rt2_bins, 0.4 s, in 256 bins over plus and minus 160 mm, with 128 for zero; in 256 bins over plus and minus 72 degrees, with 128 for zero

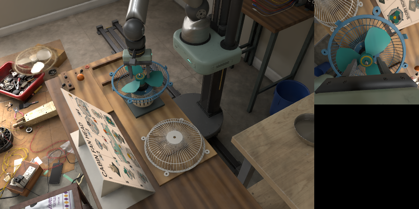R 452 212 1002, 0 0 -100, 89 -46 0, 60. Base. Camera 744 1024 1797, -27 -60 -76, -89 45 -4

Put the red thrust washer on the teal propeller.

0 134 113 149 128 128 128 117 128 128 128
